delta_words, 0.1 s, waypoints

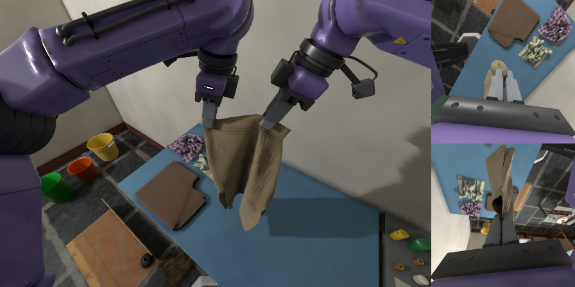R 115 208 279, -33 94 7, -21 0 -98, 7. L -16 228 307, -14 99 3, 21 0 98, 8. Base. Head 0 45. Camera 1555, 0 71 71, 100 0 0

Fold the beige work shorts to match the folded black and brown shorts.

R up 1 tipaway 0 close 2 L left 1 tipaway 0 close 3 B501500500 E500501
